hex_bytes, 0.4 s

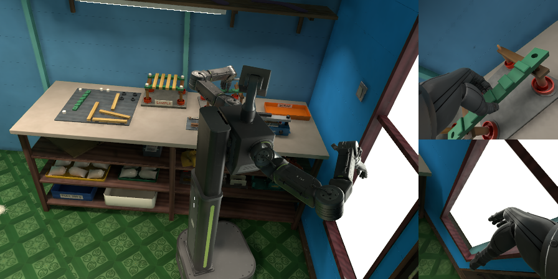R 706 908 1027, 0 100 0, 95 0 32, 81, tips 13 -10 103, 18 89 104, 3 90 105, -11 90 102, -24 88 86. L 206 1007 1946, 0 100 0, 9 0 -100, 23, tips 13 -19 105, 17 -55 106, 3 -55 105, -11 -52 103, -23 -50 92. Base. Camera 1184, 5 59 80, 100 -8 0

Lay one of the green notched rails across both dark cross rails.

8008008008008008000008008008008008008008008008008008008008008008007F97F58047E580380FE5C800800800800800800800800800800800800800800800800800800
